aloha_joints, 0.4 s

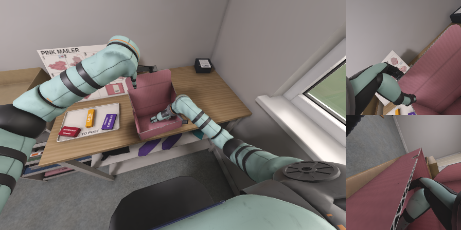R joints 31 22 -23 94 77 -83 -42, 500 -81 808, 36 3 -93, -2 100 2, 81, tips 6 -15 100, 15 95 101, 3 94 103. L joints 82 28 -52 98 80 -127 119, 554 15 1060, 14 3 -99, -98 -11 -15, 41, tips 13 -11 105, 17 -64 105, 4 -64 106. Torso joints 251. Base. Camera 125 -24 1369, 56 -19 -80, -28 -96 3
[1.423, 0.495, -0.905, 1.706, 1.390, -2.224, 2.082, 0.50, 0.013, -0.011, 0.105, 0.017, -0.064, 0.105, 0.004, -0.064, 0.106, 0.545, 0.377, -0.399, 1.638, 1.345, -1.441, -0.733, 1.00, 0.006, -0.015, 0.100, 0.015, 0.095, 0.101, 0.003, 0.094, 0.103, 0.251, 0.000, 0.000, 0.000]

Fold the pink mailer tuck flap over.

[1.403, 0.493, -0.944, 1.764, 1.256, -2.203, 2.114, 0.32, 0.013, -0.018, 0.105, 0.017, -0.056, 0.105, 0.004, -0.055, 0.106, 0.545, 0.370, -0.403, 1.606, 1.338, -1.431, -0.754, 1.00, 0.012, -0.012, 0.101, 0.018, 0.091, 0.103, 0.003, 0.093, 0.104, 0.251, 0.000, 0.000, 0.000]
